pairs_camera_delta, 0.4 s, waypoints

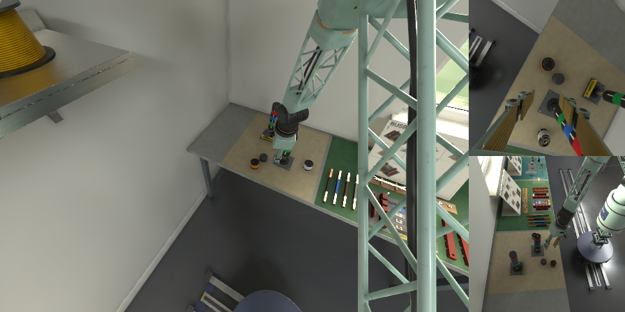R 215 -9 956, 2 43 90, 12 -90 43, 70. Camera 873, 0 -64 -77

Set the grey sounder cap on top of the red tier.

position x=-37 y=-26 z=+98 rotation rx=-14.4 ry=-14.1 rz=-18.9 grip=-2
